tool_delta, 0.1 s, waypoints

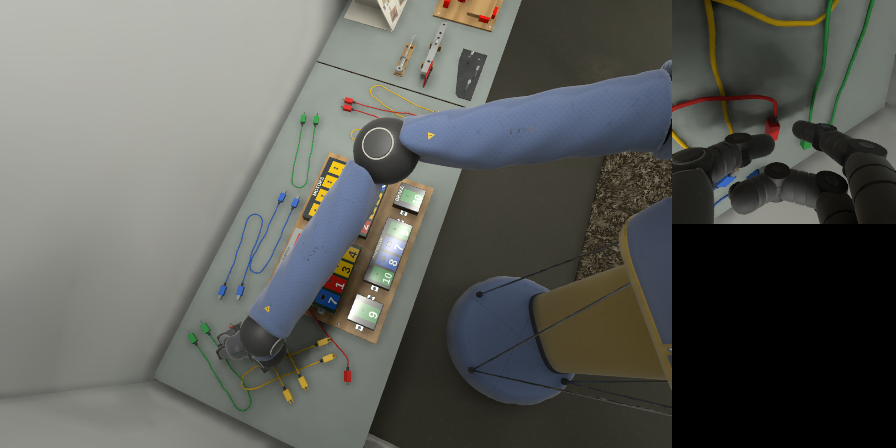R -340 1110 60, -56 81 16, -74 -41 -54, 0, tips 0 -21 167, 15 18 178, -15 -26 118. Base. Camera 2005, -5 95 32, 100 5 0

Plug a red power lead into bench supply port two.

R503493518499502499501t500499500i500500499m500501500 B500500500
